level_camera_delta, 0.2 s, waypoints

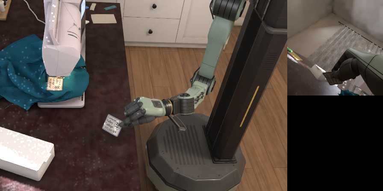R 49 1048 931, -81 52 -25, -46 -85 -27, 0, tips 19 47 150, 22 63 151, 8 54 76, -14 52 67. Camera 1166, 8 69 72, 99 -12 0

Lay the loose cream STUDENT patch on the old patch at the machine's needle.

R464484518504516493501t501515495i502486496m500500500r500500500
